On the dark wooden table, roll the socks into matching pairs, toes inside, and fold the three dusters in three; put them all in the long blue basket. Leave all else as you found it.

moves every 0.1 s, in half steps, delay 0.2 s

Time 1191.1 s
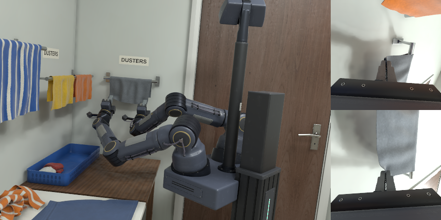C508 R479553691506443582495418443002e520542595 L430550695507443582495418443002e458599576

R500500448473500503500 L499502452471500504500
R500502448470500502500 L498502451468500503500
R500502450468500503500 L499504452468500503500
R499502452469502504500 L500504454468502503500
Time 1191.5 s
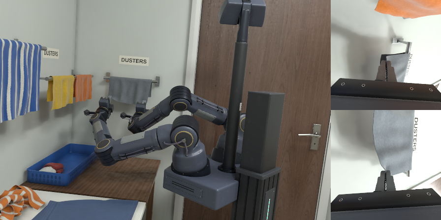C508 R478553681507459591496409459002e526532590 L429551685508459591497409459002e450591560

R499502457469502504500 L500506459468502503500
R501502461468500503500 L499506461468500503500
R503504466468500503500 L500508465469500504500
R502504464468500503500 L500506465468500503500
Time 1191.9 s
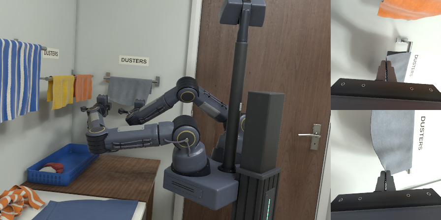C508 R478554673509477597498403477002e531525588 L428552678508477597498403477002e446578548

R501504467468500503500 L500508465468500503500
R500504465468500503500 L500508463468500503500
R500504463468500503500 L502506464468500503500
R500504465468500503500 L500506465468500503500
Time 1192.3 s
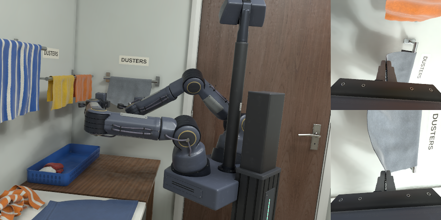C508 R477555665509502600500400502002e538513589 L428554669508502600500400502002e446552536

R500504465469500504500 L500508465468500503500
R502506469468500503500 L502510464468500503500
R503510471470498502500 L502510464468498503500
R504510474470496502500 L502510464468496503500
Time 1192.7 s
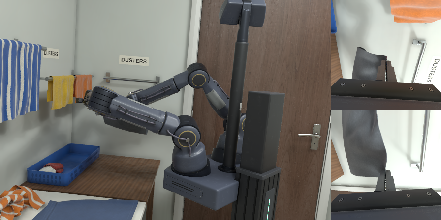C508 R476556657509524597502403524002e542507593 L427556662508524597502403524002e452532533

R503512472470494502500 L501510467470496500500
R504512474468494501500 L503510466470496500500
R502514475468496501500 L502512464468494503500
R502512475468496501500 L502512464468494503500
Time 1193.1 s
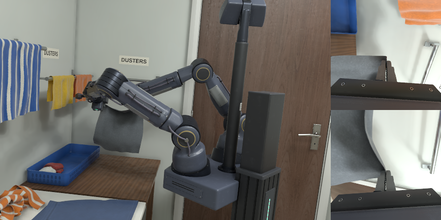C508 R477559652505544590502410544002e546501597 L427559655505544590501410544002e460517534

R503512472470494502500 L502512464468496501500
R503512472470494502500 L502512464470496500500
R504514474470494500500 L501510462470494500500
R501510478470492500500 L501510462470492502500
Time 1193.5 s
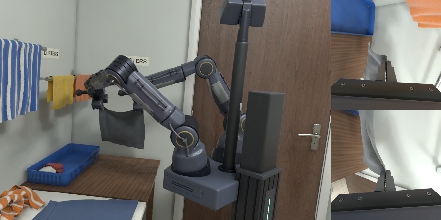C508 R477562646501562578500422562002e549497602 L426562647502562578500422562002e467507537

R497510484473488498500 L502510460474486500500
R493510490480484498500 L503510462480484498500
R496506495488488498500 L502504475488488497500
hold
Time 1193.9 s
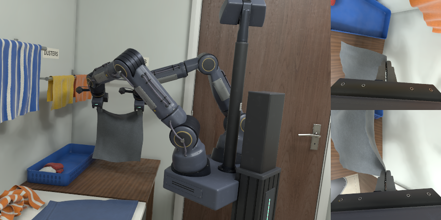C508 R476564643497575566494434575002e552494609 L426564639496575566494434575002e473501539

hold
hold
hold
R497502503495488498500 L504502485495488498500
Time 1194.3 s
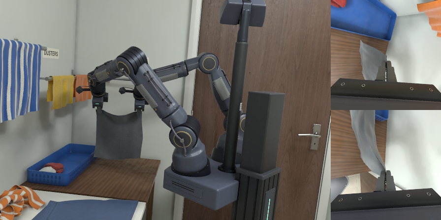C508 R475565642495577564492436576002e552493610 L426564638495577564492436576002e474500539

R489508505490478496500 L504508468488478497500
R485510506485472496500 L502508460485472496500
R484510504485472496500 L502510460485474496500
R484508503485472496500 L501510456487472495500
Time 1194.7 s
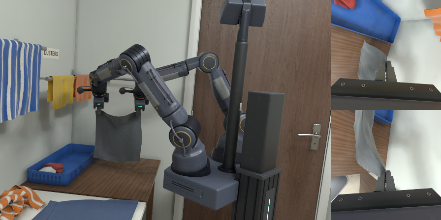C508 R473566643491579560484439578002e553493612 L426566634490580559483440578002e477498539

R486510502487474495500 L502508458487472495500
R486508504487472495500 L503508457485472496500
R486508504487472495500 L502508460485474496500
R486508504485472496500 L504510459487474495500
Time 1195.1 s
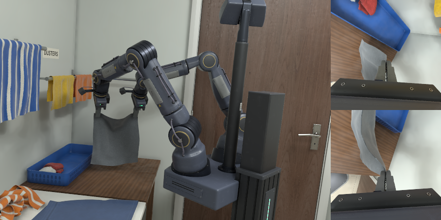C508 R469568644483586548464449578002e554492621 L426568624482586547464449578002e484493539

R486510504485474496500 L502508460487472495500
R486508504488472497500 L504508459487472495500
R484508503490472496500 L508508462487472495500
R480506504492470497500 L510506467490470498500
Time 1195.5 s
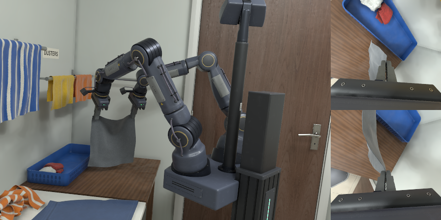C508 R466570645478591535447458574002e554492628 L426570616477591535447458574002e487491539

R476508506495470498500 L511506474495470498500
R472508505497470499500 L513506479497470499500
R467506505498470501500 L514504481500470500500
R468504507500468500500 L516504482500468500500
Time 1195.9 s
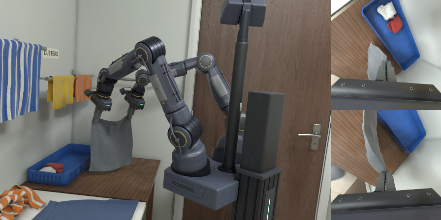C508 R460572646473593526432462563002e551494634 L427572610473593526432463563002e490489539

R468504507500468500500 L516506482500468500500
R468506507500468500500 L516504482500468500500
R468506507500470500500 L516504480500468500500
R469504504501470502500 L516504482500470500500
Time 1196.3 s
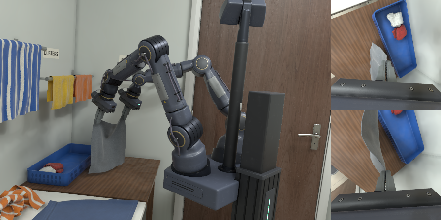C508 R453573647468593519420463547002e548498639 L430573607467593519420462546002e494487539

R469504504501468502500 L516506482500470500500
R468506507500468500500 L516506482500468500500
R468506507498470501500 L516504480500468500500e499500498
R470506506498470501500 L514504483500470500500
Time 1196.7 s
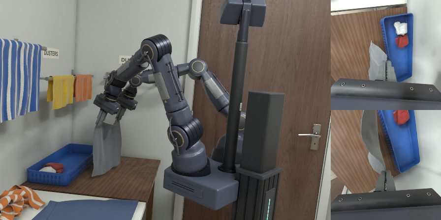C508 R446575648465593512411463528002e544503644 L433575603464593511412462528002e496486539

R474504505501472502500 L514504483500472500500
R482502503501480502500 L512502488500480500500
R490500502500488500500 L509500492498488501500
R496498500500494500500 L507500495500494500500
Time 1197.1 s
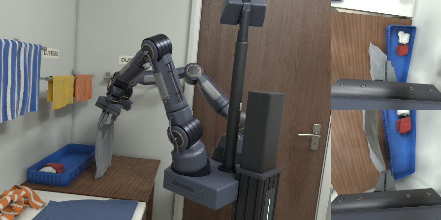C508 R441576649463593505408463512002e540508647 L435576600463593505408462512002e496486539

hold
hold
hold
hold
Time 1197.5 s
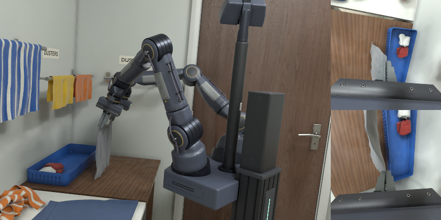C508 R439576649463593504408463509002e539510648 L435576599463593504408463508002e496486539

hold
L503498501
hold
hold
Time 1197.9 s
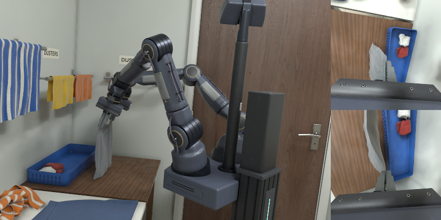C508 R439576649463593504408463509002e539510648 L435576599463593504408463508002e496486539

hold
hold
L502498499
hold
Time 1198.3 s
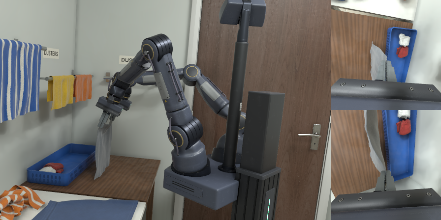C508 R439576649463593504408463509002e539510648 L435576599463593504408463508002e496486539

hold
L503498501
hold
hold
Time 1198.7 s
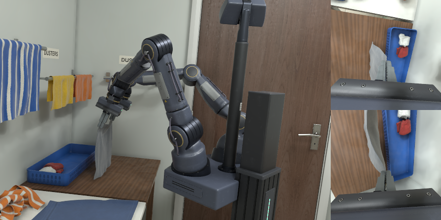C508 R439576649463593504408463509002e539510648 L435576599463593504408463508002e496486539

hold
hold
hold
hold
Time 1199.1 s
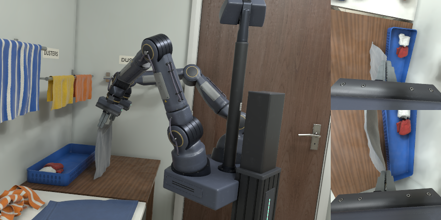C508 R439576649463593504408463509002e539510648 L435576599463593504408463508002e496486539

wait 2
R505498502
L503498503 B500500502
R507498506 L504498505 B500500503
R508500508500502500500 L506498508500502500500 B501499505
R510498509 L507498510 B501499506
R511498511500502500500 L505498513498504501500 B501499508
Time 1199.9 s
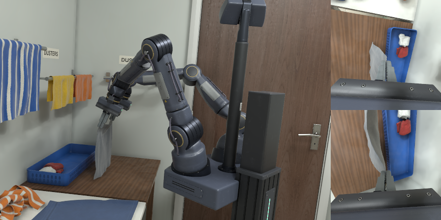C508 R439576649463593504408463509002e539509649 L435576599463593504408463508002e496486539

R513498514500504500500 L505498513 B501499508
R515498515 L506498515500504500500 B502498510
R516498517500504500500 L508498518502504499500 B502498512
R517498519500506500500 L509498522500506500500 B502498513
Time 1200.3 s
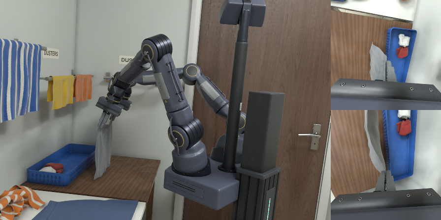C508 R440576650463593504408463509002e539508650 L435576599463593503408463508002e496486539

R518498521500506500500 L508498523500506500500 B502499514
R521498524500506500500 L508498523501506502500 B502498515
R522498526500506500500 L508498525500506500500 B502498517
R524498525500506500500 L512498528500506500500 B503497518
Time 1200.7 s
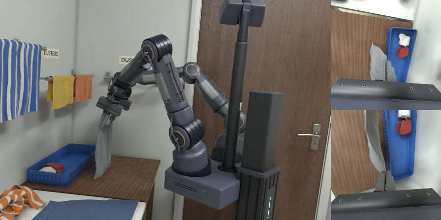C508 R440576650463593504408463509002e539506651 L435576599463593503408463509002e496487539

R523498529501508502500 L511498530500508500500 B503498519
R524500531500508500500 L511498530500508500500 B503497520
R526498530500508500500 L512498532500508500500 B503497521
R528496529500508500500 L512498534501508502500 B503497522
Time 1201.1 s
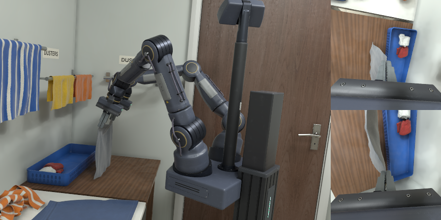C508 R440576650462593504408462509002e538504653 L435576599463593503408463509002e496487539

R529498533500510500500 L511498537501510502500 B503497523
R528498534500510500500 L512498534500510500500 B503497523
R528498536500510500500 L513498536500508500500 B504497523
R529500538500508500500 L512498538502508499500 B504497524
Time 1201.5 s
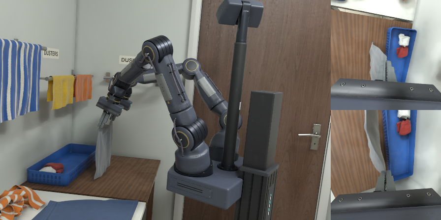C508 R440576649463593504408462509002e537501655 L435576599462593503408462509002e497488538

R530500535500508500500 L512498538502510499500 B504497525
R531498537500510500500 L513498540500510500500 B504497526
R531496537500510500500 L515498539500510500500 B504497525
R532498539500510500500 L513498540500510500500 B504496526
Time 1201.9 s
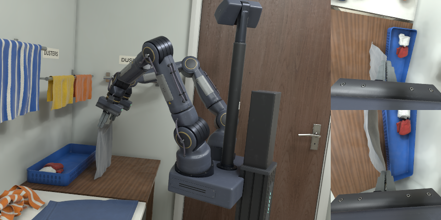C508 R440576650463593503408462509002e536498657 L435576599463593503408463508002e497489538

R532498539500510500500 L513500540500510500500 B504496527
R532500539502512499500 L513498540501512502500 B504497527
R532500539502512499500 L513498540500512500500 B503497526
R531498537500510500500 L512498538500510500500 B504497526
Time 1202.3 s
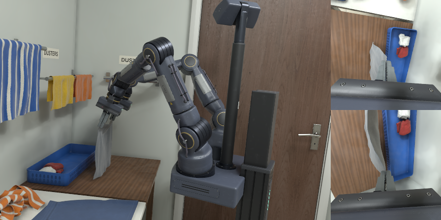C508 R440576650462593503408462509002e535496659 L435576600463593503408463508002e497489539

R532498539500510500500 L513498540500510500500 B504496526
R532498539500510500500 L513500540500510500500 B504496526
R531500537500510500500 L512500538500510500500 B503496525
R530496535500510500500 L514498538501510502500e488508512 B504497525
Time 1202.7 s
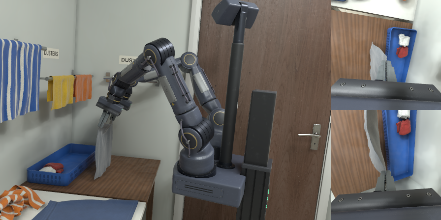C508 R440576650463593504408462509002e534494660 L435576599463593503408463509002e498490539

R529498533500510500500 L513498536501510502500 B504497525
R528500534500508500500 L510498535502508499500 B504497524
R528498534500508500500 L511498537502508499500 B503497523
R528498534500508500500 L513498536500508500500 B503497523
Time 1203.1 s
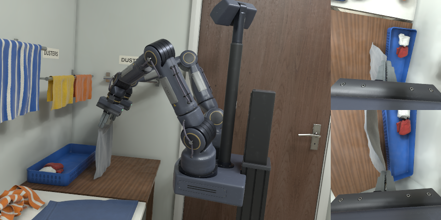C508 R440576649463593504408462509002e533491661 L435576599462593503408462509002e498491538

R527498532502510499500 L512498534500510500500 B503497523
R524500531502508499500 L509498531500510500500 B503497521
R523498527500508500500 L508500529500508500500 B503498520
R523498527500508500500 L510498528500506500500 B503498519
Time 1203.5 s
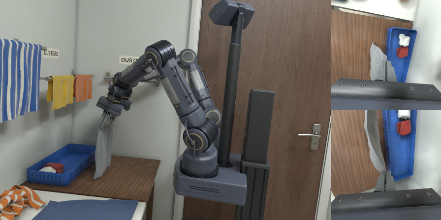C508 R440576650463593504408462509002e532490663 L435576599463593503408463508002e499492538

R524498525500508500500 L509498527500506500500 B503498518
R521498524500506500500 L508498525500506500500 B503497517
R521498524500506500500 L508500525501506502500 B502498516
R518498521500506500500 L509498522501506502500 B502498515
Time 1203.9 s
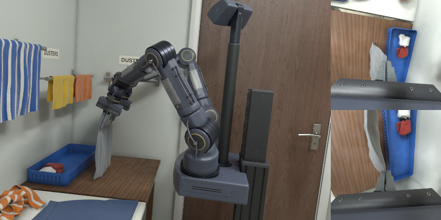C508 R440576649463593504408462509002e531488663 L435576599463593503408463508002e500493538

R516500517 L508498518500506500500 B502498513
R515498515500504500500 L507498517 B502498512
R513500516500504500500 L505500517500504500500 B501499511
R513498514500504500500 L505498513500504500500 B501499510
